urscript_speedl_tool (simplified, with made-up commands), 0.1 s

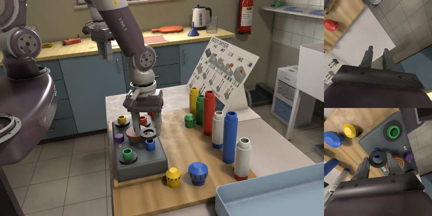R -68 393 622, -1 100 1, -99 -1 16, 52. L -263 286 1060, 0 100 0, -79 0 61, 30. Base. Camera 538, -3 46 89, 100 7 0

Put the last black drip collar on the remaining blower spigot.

right: speedl(in_tool([0.000, 0.000, 0.000, 0.00, 0.00, 0.00]), a=5)
right: rq_move(128)
left: speedl(in_tool([0.000, 0.000, 0.000, 0.00, 0.00, 0.00]), a=5)
left: rq_move(173)
set_base([0.000, 0.000, 0.00])
